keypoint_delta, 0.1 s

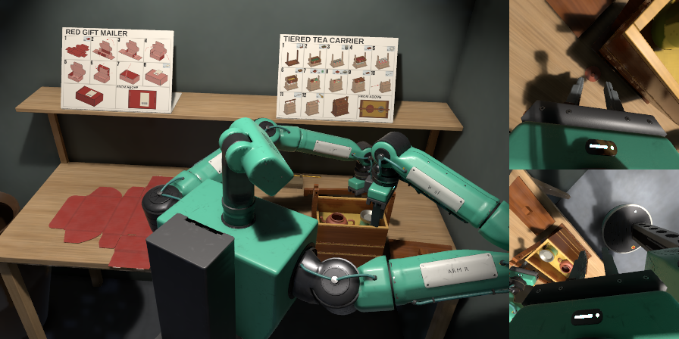R 330 730 888, 1 100 1, -51 1 -86, 30. L 405 973 1242, 10 98 -17, -87 0 -49, 40. Base. Camera 1868, 1 55 84, 100 -1 0

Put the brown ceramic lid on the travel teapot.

R500500500 L501525496509500499497501517 B500500500
